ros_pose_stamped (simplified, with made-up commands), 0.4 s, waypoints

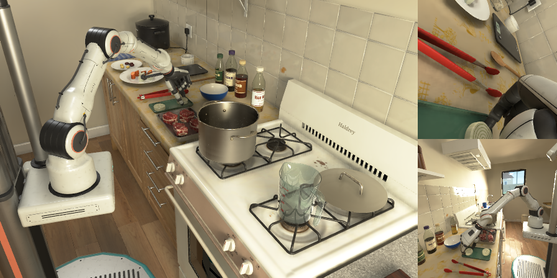R 558 610 16, 35 -14 -93, 36 93 -1, 29, tips 21 31 177, 21 102 178, 9 61 101, -14 57 90, -30 56 81. Base. Camera 257 -1072 793, 22 83 -51, 97 -25 0
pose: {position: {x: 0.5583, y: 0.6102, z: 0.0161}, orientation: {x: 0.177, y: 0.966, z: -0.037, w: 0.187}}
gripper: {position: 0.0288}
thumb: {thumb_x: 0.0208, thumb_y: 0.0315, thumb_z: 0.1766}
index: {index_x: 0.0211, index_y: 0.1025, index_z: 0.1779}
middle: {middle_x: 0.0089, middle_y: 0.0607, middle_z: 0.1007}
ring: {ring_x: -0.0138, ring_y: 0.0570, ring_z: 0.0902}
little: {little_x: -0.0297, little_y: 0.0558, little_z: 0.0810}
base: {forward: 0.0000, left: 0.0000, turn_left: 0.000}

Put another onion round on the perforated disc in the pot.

pose: {position: {x: 0.5585, y: 0.6101, z: 0.0575}, orientation: {x: 0.184, y: 0.965, z: -0.033, w: 0.186}}
gripper: {position: 0.0136}
thumb: {thumb_x: 0.0215, thumb_y: 0.0394, thumb_z: 0.1753}
index: {index_x: 0.0219, index_y: 0.0948, index_z: 0.1765}
middle: {middle_x: 0.0089, middle_y: 0.0615, middle_z: 0.0936}
ring: {ring_x: -0.0137, ring_y: 0.0580, ring_z: 0.0836}
little: {little_x: -0.0296, little_y: 0.0576, little_z: 0.0756}
base: {forward: 0.0001, left: -0.0001, turn_left: 0.000}
